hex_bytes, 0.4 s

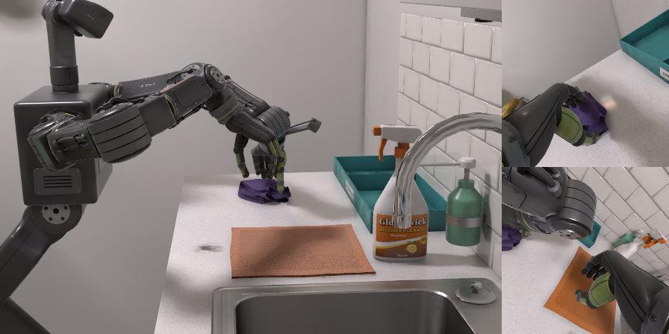R 6 387 1442, -1 100 1, 100 0 6, 34, tips 15 23 124, 21 71 125, 4 72 125, -13 72 122, -28 74 109. L 58 475 1678, 8 98 17, 15 16 -98, 66, tips 15 -6 124, 21 -87 125, 4 -87 125, -12 -88 121, -27 -88 109. Base. Camera 1438, 0 25 97, 100 2 0

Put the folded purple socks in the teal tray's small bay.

800800800800800800A6C8008008008008008008008008008008008008008008007DF8349048108127E14FB800800800800800800800800800800800800800800800800800800
